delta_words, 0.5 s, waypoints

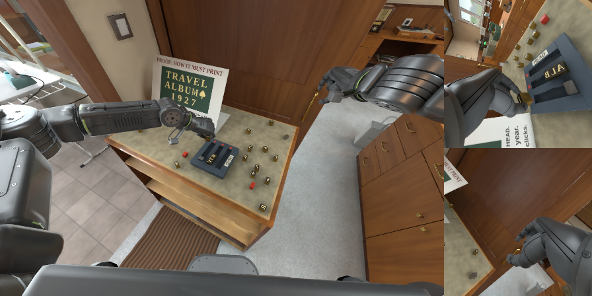R 288 226 397, 2 88 47, 4 -47 88, 19, tips 12 17 104, 12 61 105, 6 36 63, -9 34 55, -18 32 50. L -58 432 425, 1 91 42, -100 0 3, 9, tips 13 -24 104, 13 -54 105, 6 -38 53, -8 -36 47, -18 -35 43. Base. Camera 540, 0 76 65, 100 0 0

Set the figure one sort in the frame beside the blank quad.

R right 0 tipaway 0t500500500i500500500m500500500l500500500 L left 19 down 24 near 42 tipaway 5 cw 23 tipright 1 close 9t501486495i502514496r500500500l500500500 B500500500
